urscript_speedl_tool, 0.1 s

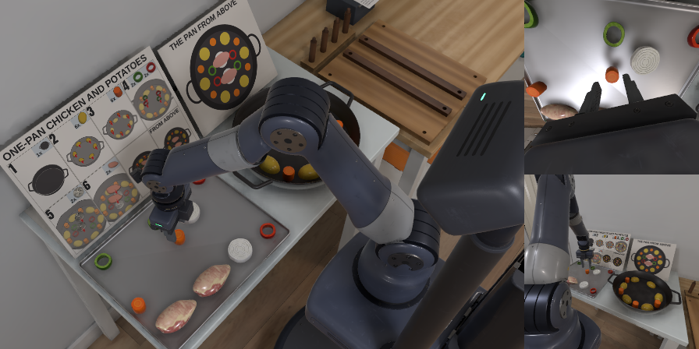R -180 1145 629, 0 100 0, 31 0 95, 42. Base. Camera 2072, 1 83 56, 100 -1 0

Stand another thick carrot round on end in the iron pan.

speedl(in_tool([0.001, 0.003, 0.038, 0.00, 0.00, 0.00]), a=5)
rq_move(158)
set_base([0.000, 0.000, 0.00])
